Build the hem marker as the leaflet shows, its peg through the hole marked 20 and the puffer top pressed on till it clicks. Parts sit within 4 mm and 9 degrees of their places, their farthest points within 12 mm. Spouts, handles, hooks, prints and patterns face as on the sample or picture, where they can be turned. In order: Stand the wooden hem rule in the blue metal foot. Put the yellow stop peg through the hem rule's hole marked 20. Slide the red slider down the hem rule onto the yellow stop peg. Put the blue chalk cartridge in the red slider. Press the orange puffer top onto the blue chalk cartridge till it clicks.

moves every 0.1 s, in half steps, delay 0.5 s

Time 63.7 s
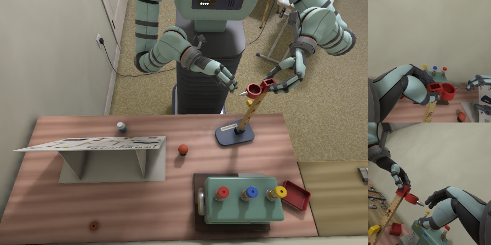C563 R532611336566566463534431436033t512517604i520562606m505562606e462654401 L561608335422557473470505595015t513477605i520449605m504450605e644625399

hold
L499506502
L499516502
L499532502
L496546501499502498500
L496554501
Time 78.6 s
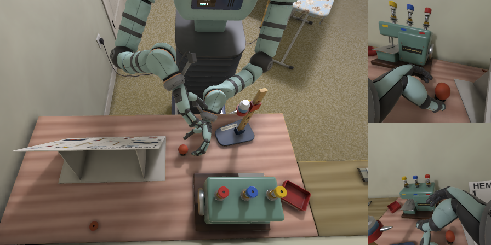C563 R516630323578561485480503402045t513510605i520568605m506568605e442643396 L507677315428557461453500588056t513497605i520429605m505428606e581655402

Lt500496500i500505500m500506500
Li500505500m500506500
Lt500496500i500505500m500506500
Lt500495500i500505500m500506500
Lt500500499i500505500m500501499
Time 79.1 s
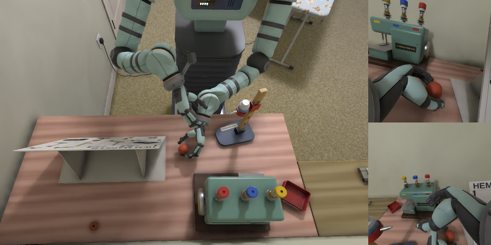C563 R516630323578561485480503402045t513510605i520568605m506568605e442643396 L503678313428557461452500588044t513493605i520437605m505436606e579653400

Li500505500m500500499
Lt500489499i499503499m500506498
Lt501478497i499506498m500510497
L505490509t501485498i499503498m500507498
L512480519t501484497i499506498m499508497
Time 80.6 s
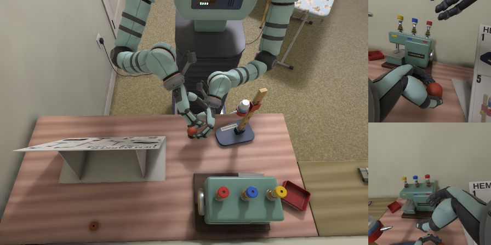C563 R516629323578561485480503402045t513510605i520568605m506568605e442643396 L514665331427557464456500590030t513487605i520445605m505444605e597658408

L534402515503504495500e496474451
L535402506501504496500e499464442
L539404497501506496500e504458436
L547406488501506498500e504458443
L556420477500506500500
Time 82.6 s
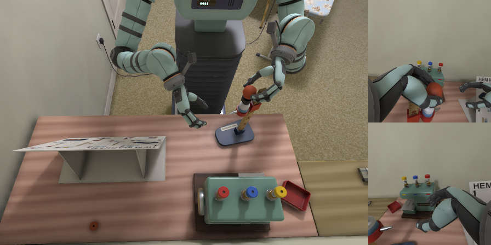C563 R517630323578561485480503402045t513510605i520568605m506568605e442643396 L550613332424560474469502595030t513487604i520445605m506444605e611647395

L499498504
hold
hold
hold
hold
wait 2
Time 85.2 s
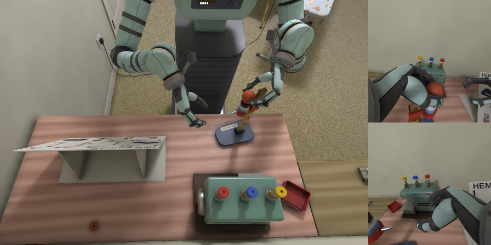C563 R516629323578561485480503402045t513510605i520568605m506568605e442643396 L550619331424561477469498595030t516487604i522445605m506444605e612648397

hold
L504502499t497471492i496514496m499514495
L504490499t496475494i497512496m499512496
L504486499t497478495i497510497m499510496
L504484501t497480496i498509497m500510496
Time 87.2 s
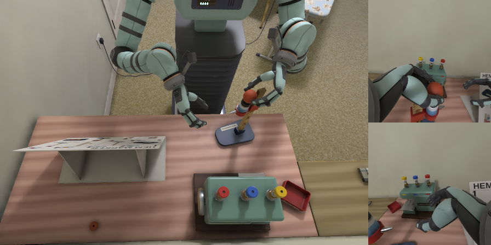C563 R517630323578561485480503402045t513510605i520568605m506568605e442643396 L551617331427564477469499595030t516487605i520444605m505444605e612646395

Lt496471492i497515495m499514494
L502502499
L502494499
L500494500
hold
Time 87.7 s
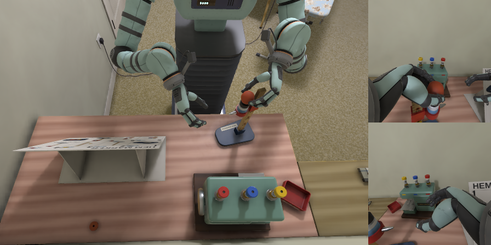C563 R516629323578561485480503402045t513510605i520568605m506568605e442643396 L550619331430567476469502595029t520487605i521444606m506446605e613647395

L501498504
hold
hold
Lt499470492
hold
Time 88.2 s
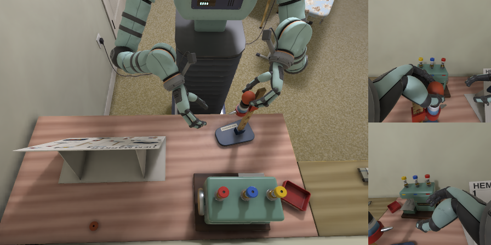C563 R517630323578561486480503402045t513510605i520568605m506568605e442643396 L550618331430568476469502595029t519487605i521445605m505446605e612646394

hold
L501504502498500494500
L499508502497500490500
L502512501
L508514500
L510514499
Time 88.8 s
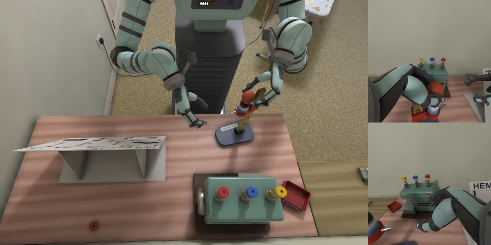C563 R517630323578561485480503402045t513510605i520568605m506568605e442643396 L550618331430568476469502595030t518487605i521445605m505445606e612646394

L506512498t495470491
L502502499
L502496499
L500496500
hold
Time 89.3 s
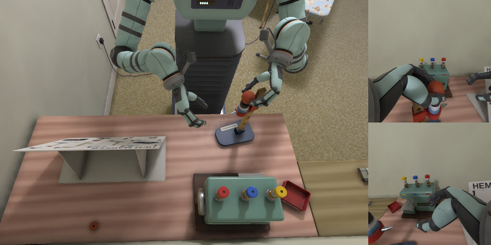C563 R516629323578561485480503402045t513510605i520568605m506568605e442643396 L551619331433570475469505595029t521487605i522444605m506446605e613646395

hold
hold
Lt497471492
hold
hold
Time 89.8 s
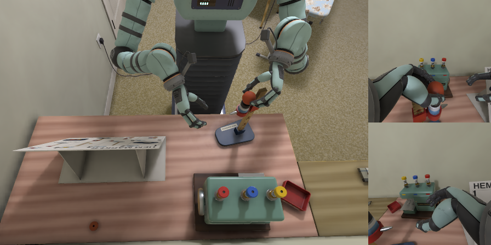C563 R517630323578561486480503402045t513510605i520568605m506568605e442643396 L551619331433570475469504595029t520487605i521444605m505446605e613645393

L501502502497500497500
L499506504496500493500
L503512503
L508514500
L508514498
L504512499
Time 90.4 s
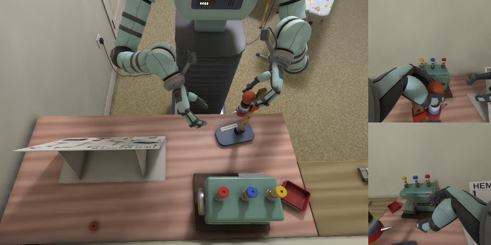C563 R516630323578561485480503402045t513510605i520568605m506568605e442643396 L551619331434570474469505595029t519487605i521444605m505446606e613645393

L502502499
L500494500
hold
L501498502
hold
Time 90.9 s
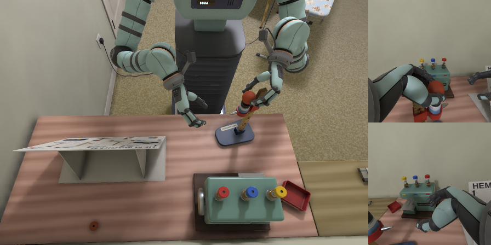C563 R516629323578561485479503402045t513510605i520568605m506568605e442643396 L551619331435571474469507595029t522487605i521444605m506446605e614646394

hold
hold
hold
L502500501t496475494i498512496m499512495
Lt496478495i498511497m499510496
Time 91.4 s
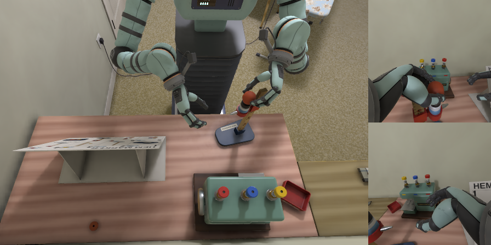C563 R517629323578561485480503402045t513510605i520568605m506568605e442643396 L551619331435572474469507595029t520487605i521444605m505446605e613645393

Lt495481496i498510497m500509496
Lt495482497i498509498m500509497
Lt496484497i498508498m500508497
hold
Lt496485497m500507497
Lt496485498i499507498
hold
Lt496486498
Lt497489499i499505499m500505498
Lt499496500i499502500m500502500
L501498502499500498500t500501500i500499500m500499500
Lt500501500i500499500m500499500
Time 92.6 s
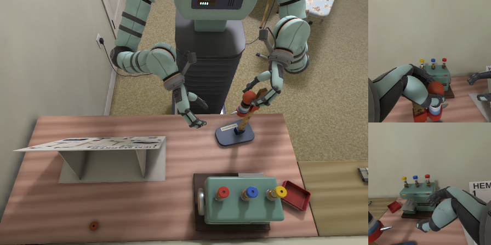C563 R516630323578561485480503402045t513510605i520568605m506568605e442643396 L551619331435572474469507595030t520488605i521444605m505446606e613645393

Lt500502500i500498500m500498500
Lt499502500i500497500m500497500
Lt498505500i500493500m500493500
Lt495509500i500486500m500484500
L501496504t494509500i499485500m500484500
L511484507t495505500
L518466511t497500499m500495499
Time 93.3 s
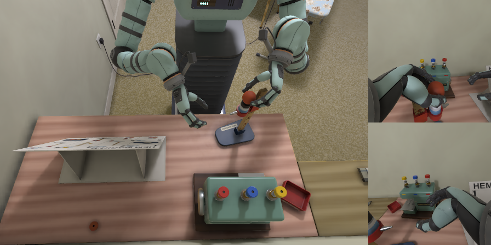C563 R517630323578561485480503402045t513510605i520568605m506568605e442643396 L551619331436572474469507595036t521491605i521442606m505443606e613645393

L521438513t498497500i500499500
L520416511
L531408512t499498500
L546414513500502500500e535434464
L556422521e549438481
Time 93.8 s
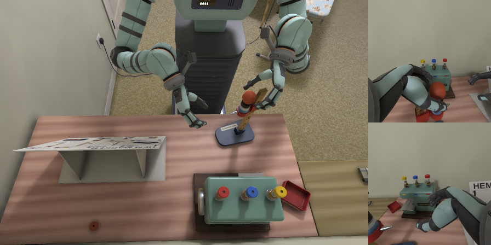C563 R517630323578561485480503402045t513510605i520568605m506568605e442643396 L553615332436572474469507595061t514499605i520425606m505426606e614643392

L560432526500502500500e557442493
L550442527e554446500
L534452523500500500500e542454502
L518462518500498500500e527464500
L508476512
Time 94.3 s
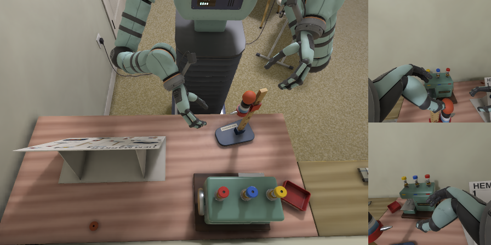C563 R516630323578561486480503402045t513510605i520568605m506568605e442643396 L564593335436572474470507595058t513496604i520426606m505426605e623626382

L502486508
hold
hold
hold
hold
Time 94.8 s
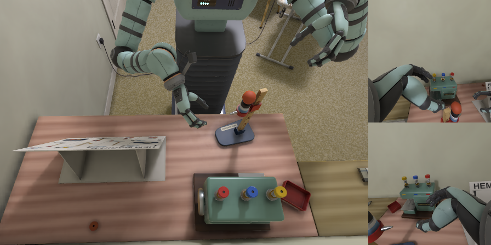C563 R517630323578561485480503402045t513510605i520568605m506568605e442643396 L572582340436572474469507595058t513496604i520426606m505426605e634614382

hold
hold
hold
hold
hold
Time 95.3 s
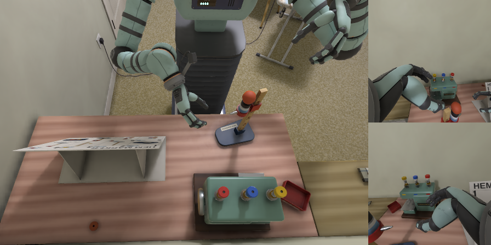C563 R517630323578561485480503402045t513510605i520568605m506568605e442643396 L573581340436572474469507595058t513496604i520426606m505426605e634613382

hold
hold
hold
hold
hold
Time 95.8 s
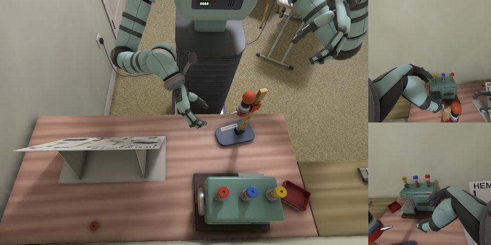C563 R517630323578561485480503402045t513510605i520568605m506568605e442643396 L572581340436572474469507595058t513496604i520426606m505426605e634613382

done
